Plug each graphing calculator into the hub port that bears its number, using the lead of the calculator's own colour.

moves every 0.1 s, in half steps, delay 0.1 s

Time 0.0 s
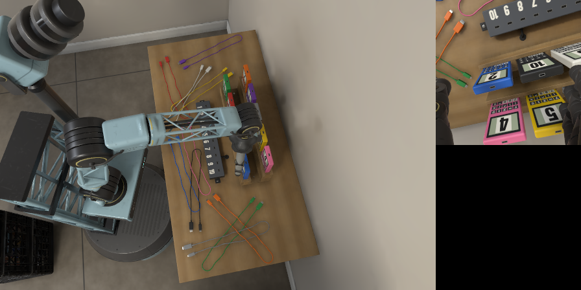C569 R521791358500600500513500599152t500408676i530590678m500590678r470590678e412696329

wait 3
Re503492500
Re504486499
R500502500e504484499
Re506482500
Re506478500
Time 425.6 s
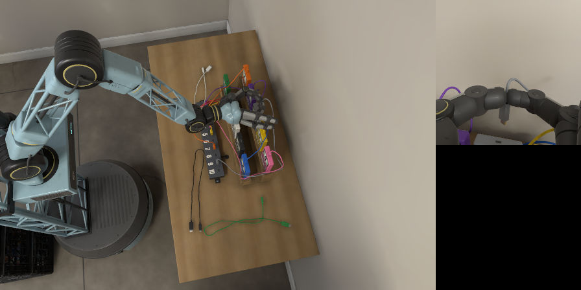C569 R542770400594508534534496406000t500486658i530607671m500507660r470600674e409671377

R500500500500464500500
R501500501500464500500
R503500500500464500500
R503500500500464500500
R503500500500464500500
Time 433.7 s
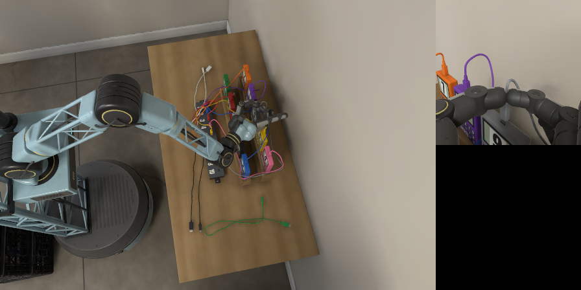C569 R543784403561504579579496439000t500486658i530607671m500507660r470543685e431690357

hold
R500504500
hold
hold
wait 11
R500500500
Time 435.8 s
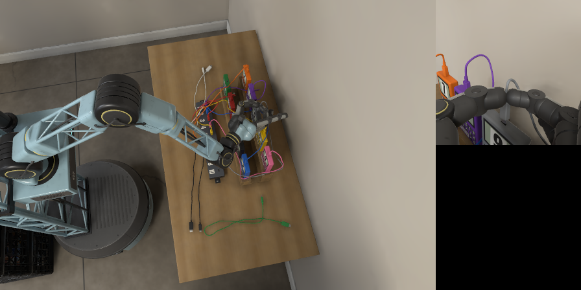C569 R543784403561504579579496439000t500486658i530607671m500507660r470543685e431690357

R499504499
R499504499
hold
hold
R500500500
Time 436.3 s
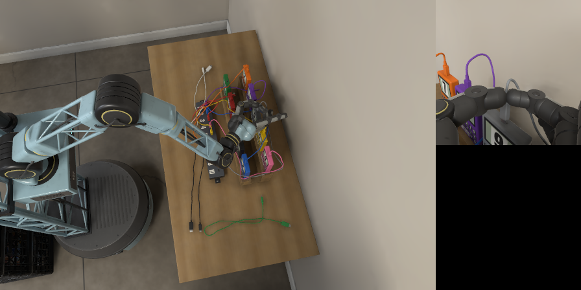C569 R543784403561504579579496439000t500486658i530607671m500507660r470543685e431690357

R500496500
R501496501
hold
R501502501
R500504500
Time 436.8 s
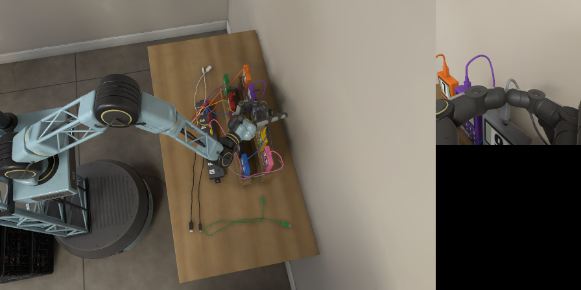C569 R543784404561504579579496439000t500486658i530607671m500507660r470543685e431690357

R500504500
R500506500
hold
R501504499501500501500
hold
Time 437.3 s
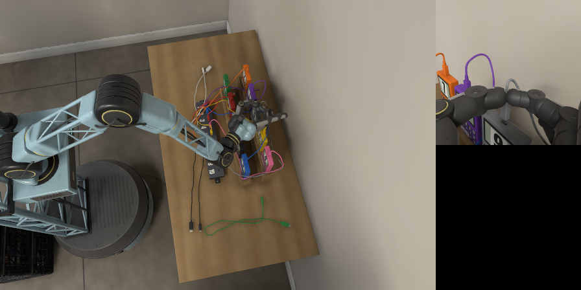C569 R543784404561504579579496439000t500486658i530607671m500507660r470543685e431690357

hold
R499502499
hold
R497502500
hold
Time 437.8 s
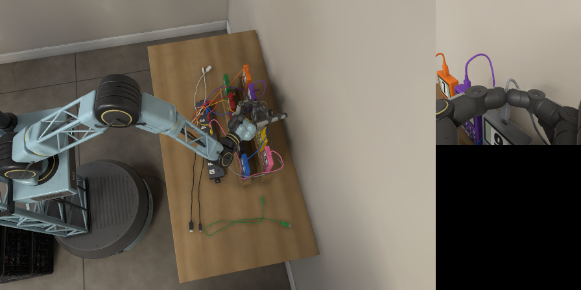C569 R543784404561504579579496439000t500486658i530607671m500507660r470543685e431690357

hold
R499504499
R497504497
hold
R499506499
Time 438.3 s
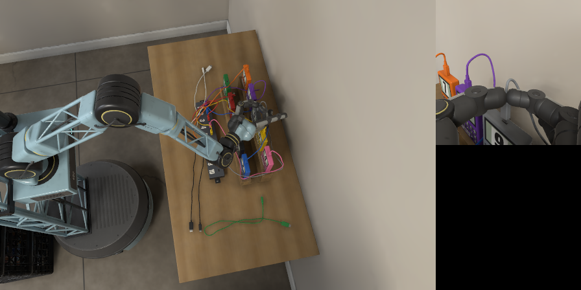C569 R542784403561504579579496439000t500486658i530607671m500507660r470543685e431690357

hold
R499504499
hold
hold
R499504496503502500500
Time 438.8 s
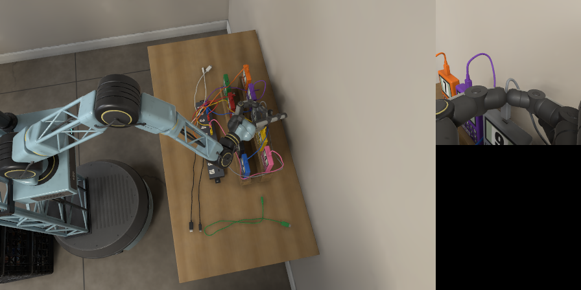C569 R542785403561504579579496439000t500486658i530607671m500507660r470543685e431690357

R496502493501504501500e499498507
R494502492501506501500
R496502493
R497502492503504500500
R497502492501504501500
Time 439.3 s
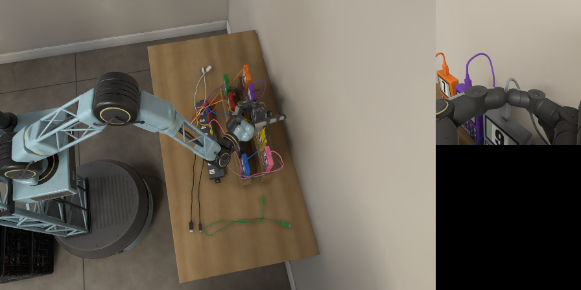C569 R542784402563504577577496437000t500486658i530607671m500507660r470543685e430689358

R497504492501504501500
R497504492501504501500r500499500
hold
Rr500501500
Rr500499500
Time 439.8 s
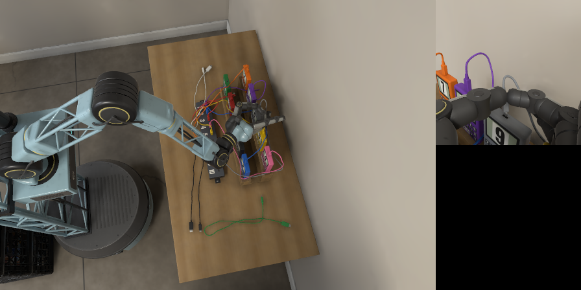C569 R541784402565504576576496435000t500487659i530607671m500507660r470541685e430688358

hold
Rr500498500
hold
hold
hold
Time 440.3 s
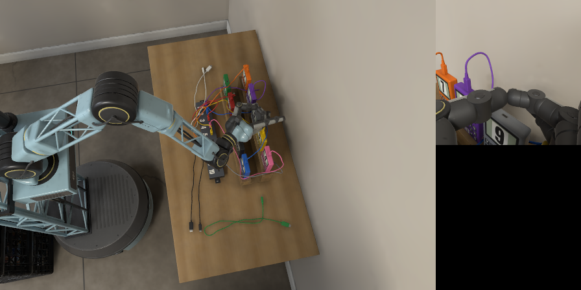C569 R541785401565504576576496435000t500487657i530607671m500507660r470538685e430688358

hold
hold
hold
R500500503
R500494508
R499476510
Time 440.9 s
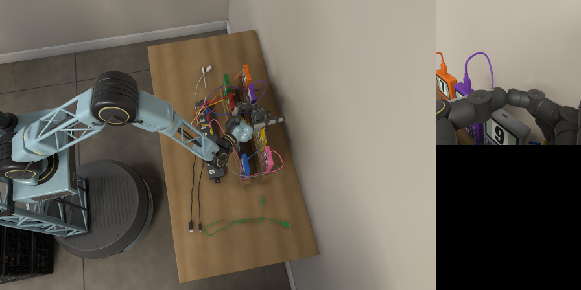C569 R541785402565504576576496435000t500487657i530607671m500507660r470538685e429688358

R497454508
R494434503
R490426499
R482424487
R475432477e455450492
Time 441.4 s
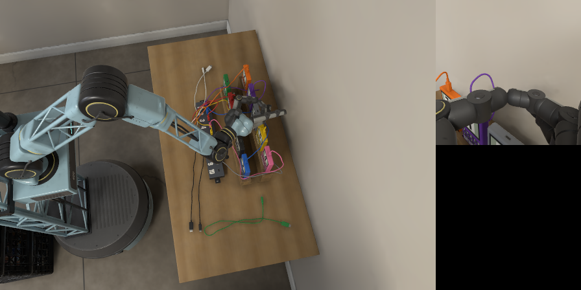C569 R540772403565503576576497435000t500487657i530607671m500507660r470538685e423679357

R482460482
R494488494
hold
R500500500
R496498496t500491506i500517486m500510500r500543496
